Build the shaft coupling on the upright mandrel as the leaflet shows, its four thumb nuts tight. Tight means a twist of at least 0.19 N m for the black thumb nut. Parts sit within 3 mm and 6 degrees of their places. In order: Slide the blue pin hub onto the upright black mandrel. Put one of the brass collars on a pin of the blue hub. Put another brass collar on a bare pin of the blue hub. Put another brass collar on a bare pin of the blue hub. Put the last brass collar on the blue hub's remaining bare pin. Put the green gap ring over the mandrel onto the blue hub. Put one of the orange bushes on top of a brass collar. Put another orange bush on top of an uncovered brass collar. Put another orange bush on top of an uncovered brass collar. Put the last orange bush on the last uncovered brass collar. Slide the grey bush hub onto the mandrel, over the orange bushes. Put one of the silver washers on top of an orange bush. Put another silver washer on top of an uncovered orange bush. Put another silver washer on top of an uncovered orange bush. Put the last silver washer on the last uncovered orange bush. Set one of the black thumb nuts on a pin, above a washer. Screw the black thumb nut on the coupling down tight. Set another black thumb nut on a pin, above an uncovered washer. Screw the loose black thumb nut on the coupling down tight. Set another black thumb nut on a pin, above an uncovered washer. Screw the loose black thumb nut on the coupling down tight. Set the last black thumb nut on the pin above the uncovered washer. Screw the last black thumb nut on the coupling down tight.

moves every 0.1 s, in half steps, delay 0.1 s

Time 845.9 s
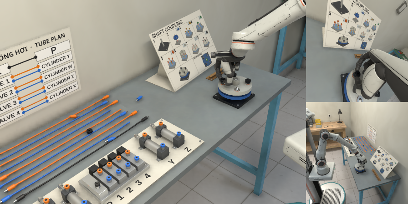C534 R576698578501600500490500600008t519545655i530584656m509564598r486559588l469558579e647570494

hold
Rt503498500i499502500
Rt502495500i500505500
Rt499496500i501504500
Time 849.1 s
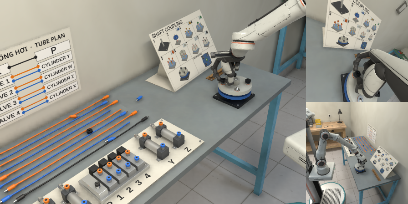C534 R576698578501600500490500600002t511549655i539581655m509564598r486559588l469558579e647570494

Rt507505498i495495497
Rt508504498i495496497
Rt509504497i494496496
R503500499t510505497i494496497
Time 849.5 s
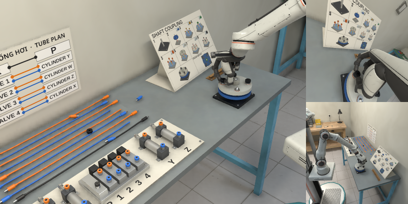C534 R576698578501600500490500600004t513548655i536582656m509564598r486559588l469558579e647570493

Rt510505497i494495497
Rt509506497i494494497
Rt508507497
Rt504500500i497500500
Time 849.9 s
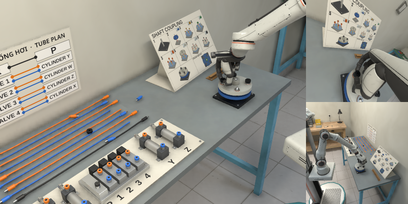C534 R576698578501600500490500600009t522544655i527585656m509564598r486559588l469558579e647570494

Rt502497500i499503500
Rt501496500i500505500
Rt498497499i502503499
Rt492499499i507501499
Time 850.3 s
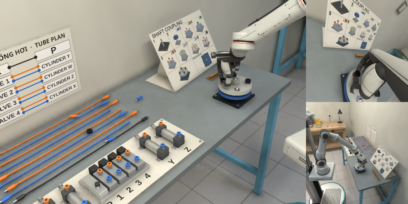C534 R576698578501600500490500600013t525542655i526588656m509564598r486559588l469558579e647570493

Rt487503500i512497500
Rt486505500i513494500
Rt491506500i508494500
Rt498507499i501493499
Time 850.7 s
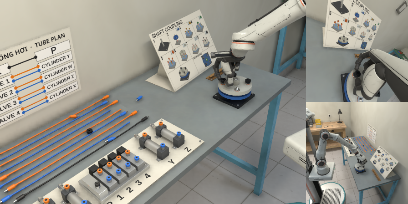C534 R576698578501600500490500600011t512543655i538587656m509564598r486559588l469558579e647570493

Rt505509499i496492498
Rt506509498i494491497
Rt507505499i496494498
Ri496495498
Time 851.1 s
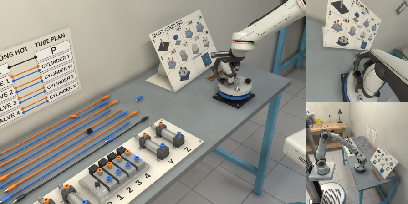C534 R576698578501600500490500600001t511550655i538581655m509564598r486559588l469558579e647570493

Rt507504498i495495497
Rt508504498i494496497
Rt510504498i494496497
Rt510505497i494495496
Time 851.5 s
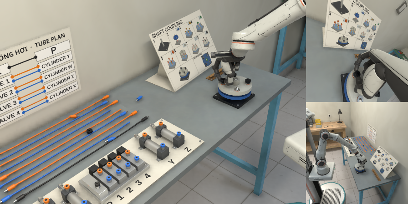C534 R576698578501600500490500600005t515547655i534583656m509564598r486559588l469558579e647570494

Rt510506497i495495497
Rt508507497i495494497
Rt507507497
Rt503498500i498501500
